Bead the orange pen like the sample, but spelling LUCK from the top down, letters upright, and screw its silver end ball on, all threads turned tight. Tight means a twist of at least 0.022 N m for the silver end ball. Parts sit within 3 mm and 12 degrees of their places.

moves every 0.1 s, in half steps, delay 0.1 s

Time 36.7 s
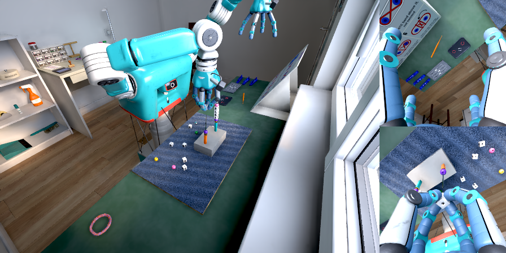C536 R507576376500600500408500539009t500489623i511500623m500512623r489500623e436535369 L567535460500600500444500417126t500573623i573500623m500427623r427500623e534517513

R498516499
R499512502
R499512502
R499514502
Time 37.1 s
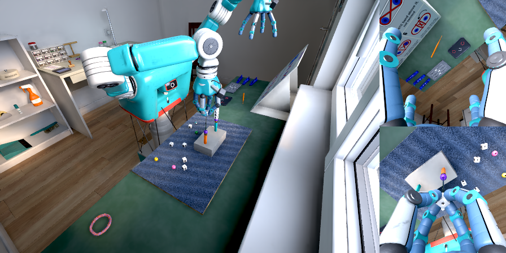C536 R508580375500600500408500539009t500489623i511500623m500512623r489500623e435536368 L567535460500600500444500417126t500573623i573500623m500427623r427500623e534517513

R497520500
R497532500
R496542502
R498550503
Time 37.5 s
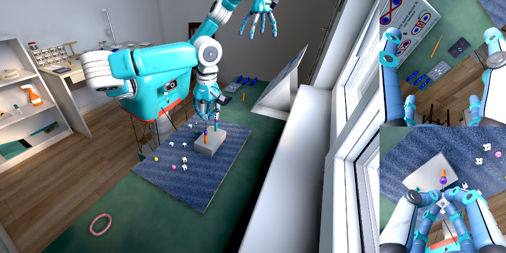C536 R507587375500600500408500539009t500489623i511500623m500512623r489500623e435539366 L567535460500600500444500417126t500573623i573500623m500427623r427500623e534517513

R499550502
R500538500
R499520502
R499506502
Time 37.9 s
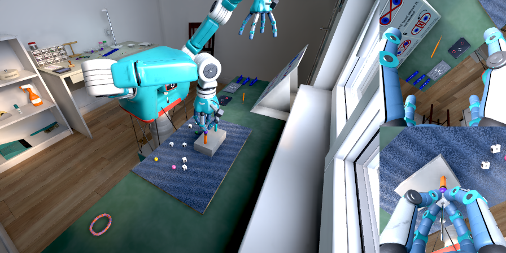C536 R507596375500600500408500539009t500489623i511500623m500512623r489500623e435542364 L567535460500600500444500417126t500573623i573500623m500427623r427500623e534517513

hold
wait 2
Rt500504498i494500497m500494497r506500497
R497498500t500499500i499500500m500499500r501500500
Rt500498500i501500500m500502500r499500500
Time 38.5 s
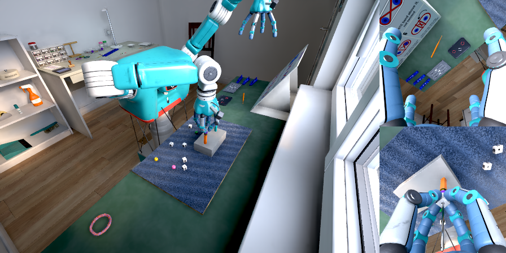C536 R507597375500600500408500539010t500489623i512500623m500512623r488500623e435542364 L567535460500600500444500417126t500573623i573500623m500427623r427500623e534517513

Rt500497500i503500500m500503500r497500500
Rt500497500i504500500m500504500r496500500
Rt500495500i506500500m500506500r494500500
Rm500504500
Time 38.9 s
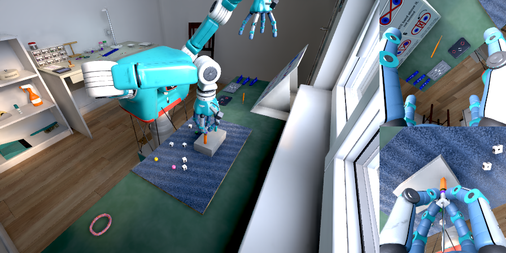C536 R507597375500600500408500539017t500485623i515500623m500515623r485500623e435542364 L567535460500600500444500417126t500573623i573500623m500427623r427500623e534517513

Rt500497500m500503500
Rt500498500
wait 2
R499496502
R499492502
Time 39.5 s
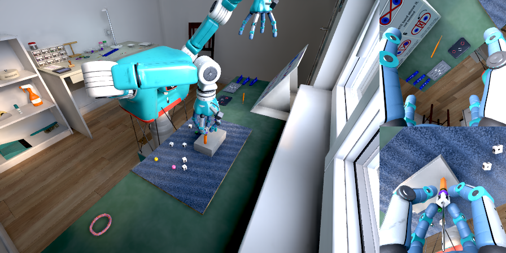C536 R507597375500600500408500539025t500481623i519500623m500519623r481500623e435542364 L567535460500600500444500417126t500573623i573500623m500427623r427500623e534517513

R499486502
R499472502500504500500
R499454502500510500500
R499434502500514500500e501472516
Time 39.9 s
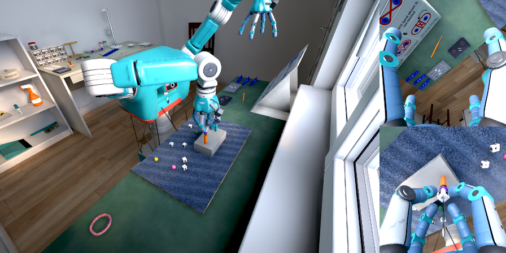C536 R507593375500600500409500541025t500481623i519500623m500519623r481500623e435541365 L567535460500600500444500417126t500573623i573500623m500427623r427500623e534517513

R499414502500516500500
R485416489500518500500
R465436467500516500500
R449476448500516500500
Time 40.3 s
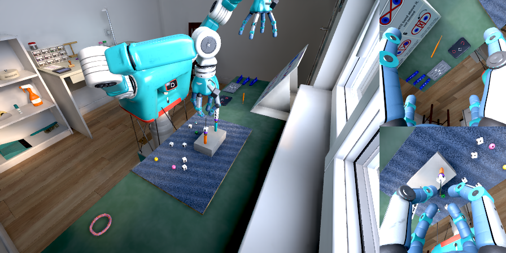C536 R505577373500600500415501552025t500481623i519500623m500519623r481500623e434535368 L567535460500600500444500417126t500573623i573500623m500427623r427500623e534517513

R445518440500516500500
R450552443500516500500
R458572452500516500500
R464580464500516500500e463526483
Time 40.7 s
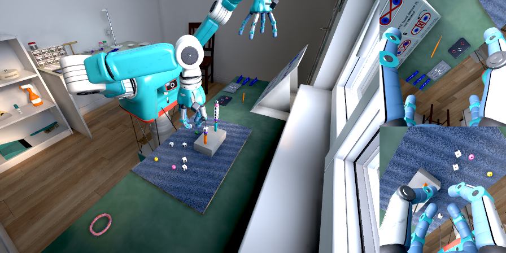C536 R494583361501600500422500562025t500481623i519500623m500519623r481500623e423538364 L567535460500600500444500417126t500573623i573500623m500427623r427500623e534517513

R470586470500518500500e468524486
R476584475500518500500
R481580479500516500500
R486566485500516500500
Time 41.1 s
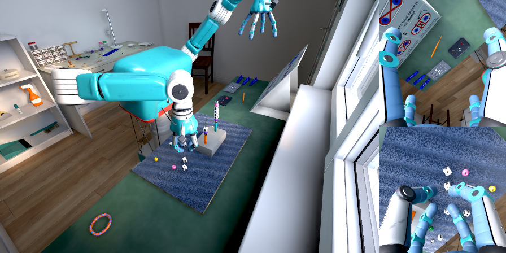C536 R489602354500600500430500572025t500481623i519500623m500519623r481500623e416545360 L567535460500600500444500417126t500573623i573500623m500427623r427500623e534517513

R489548492500516500500
R494528495500512500500
R498508499500506500500
hold
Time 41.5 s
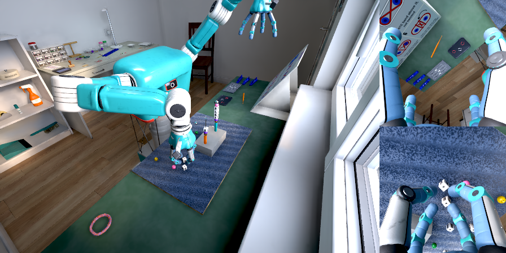C536 R487612352500600500438500578025t500481623i519500623m500519623r481500623e414548359 L567535460500600500444500417126t500573623i573500623m500427623r427500623e534517513

R499496502
hold
R499510502
R497532500
R497544500
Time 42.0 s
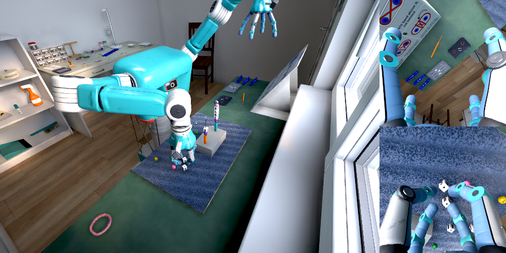C536 R487614352500600500438500579025t500481623i519500623m500519623r481500623e415550358 L567535460500600500444500417126t500573623i573500623m500427623r427500623e534517513

R497542500
R499530502t500505500i495500500m500495500r505500500
R499518502
Rt500505500i495500500m500495500r506500500
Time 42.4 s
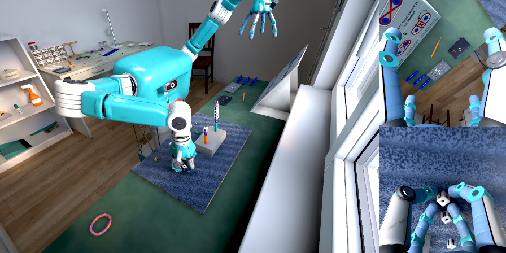C536 R486622352500600500438500578023t500482623i519500623m500518623r482500623e415552357 L567535460500600500444500417126t500573623i573500623m500427623r427500623e534517513

Rt500505500i495500500m500494500r506500500
Rt500505500i495500500m500494500r506500500
Rt500505500i495500500m500494500r506500500
Rt500502499i497500498m500496498r504500498
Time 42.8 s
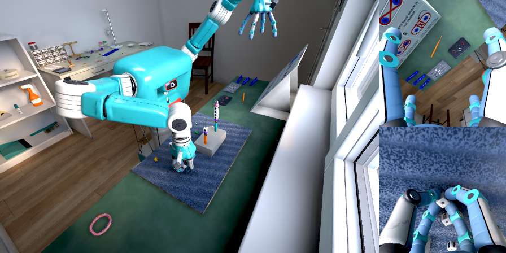C536 R486622352500600500438500578012t500488624i513500624m500513624r488500624e415552357 L567535460500600500444500417126t500573623i573500623m500427623r427500623e534517513

Rt500505496i492500495m500492495r508500495
Rt500508494i487500492m500487492r513500492
Rt500508495m500488493r512500493
R497500500i489500494
